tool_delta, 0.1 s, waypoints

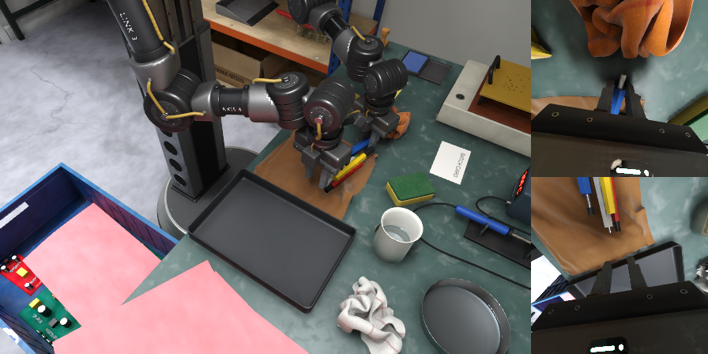R 113 647 500, 0 100 0, 71 0 -70, 28. L 271 725 680, 4 100 3, 62 0 -78, 21. Base. Camera 741, 0 79 61, 100 0 0

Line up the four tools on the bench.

R500500500500500499500 L499499497500500501492 B500500500
